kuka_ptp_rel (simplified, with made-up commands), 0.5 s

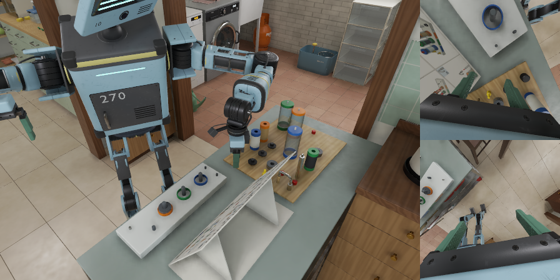R joints 131 65 -83 113 -70 111 -127, 391 -331 1183, 0 0 -100, 0 -100 0, 110. L joints 97 64 -84 113 84 -88 -61, 438 326 950, 0 0 -100, -94 34 0, 66. Torso joints 466. Base. Camera 1133 2 1650, -74 24 -63, 33 94 -2

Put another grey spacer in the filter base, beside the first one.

R: PTP_REL {A1 0.14, A2 -0.01, A3 0.08, A4 0.30, A5 0.17, A6 0.05, A7 0.34}
L: PTP_REL {A1 -0.02, A2 0.30, A3 0.03, A4 0.27, A5 0.00, A6 0.08, A7 -0.02}
SET_base({forward 48.6, left -6.1, turn_left 9.44})
